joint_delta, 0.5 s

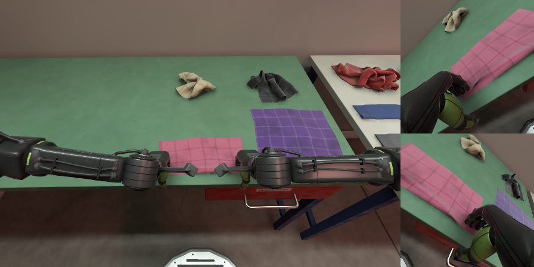R joints 66 46 -99 130 28 -80 91, 372 -129 842, -9 1 -100, 100 3 -9, 54, tips 15 12 124, 21 81 125, 4 81 125, -13 82 122, -27 84 109. L joints 70 40 -104 129 29 -85 99, 369 113 840, -9 1 -100, -100 -3 9, 54, tips 15 -12 125, 21 -82 125, 4 -81 125, -12 -82 121, -28 -84 109. Torso joints 440. Base. Head 0 52. Camera 98 0 1403, 62 0 -78, 0 -100 0

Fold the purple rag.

R515504514520515482497499t500500500i500500500m500500500r500500499l500500500 L517511515519520487492500t500501500i500501500m500500500r500501500l500501500 B500500500 E500500
